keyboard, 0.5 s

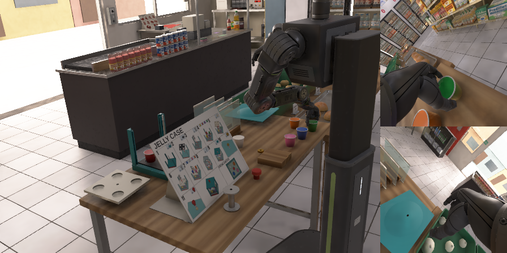R 349 467 2012, 0 100 0, -90 0 44, 43, tips 13 1 104, 13 77 105, 5 36 62, -8 34 55, -18 33 50. L 559 717 1734, 1 100 0, -83 0 -56, 36, tips 13 -5 104, 13 -71 105, 5 -37 63, -8 -34 56, -18 -33 50. Base. Camera 763, -3 37 93, 100 8 0

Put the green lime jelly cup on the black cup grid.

L> x21 thumb 0 -10 -1 index 1 10 -1 middle 0 0 -3 ring -1 0 -3 little 1 0 -3
